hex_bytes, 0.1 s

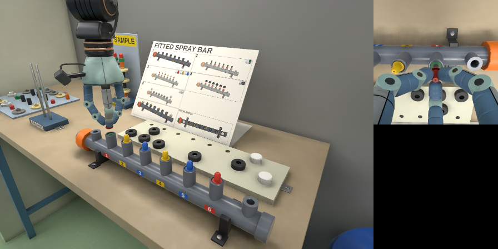R -188 226 498, -1 100 -5, -41 5 91, 8, tips 0 -12 147, 10 6 147, -10 5 146. Base. Camera 353, 0 43 90, 100 -1 0

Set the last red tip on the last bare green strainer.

7FB7FE82E800800800FFF800800800800800800800800800800800800
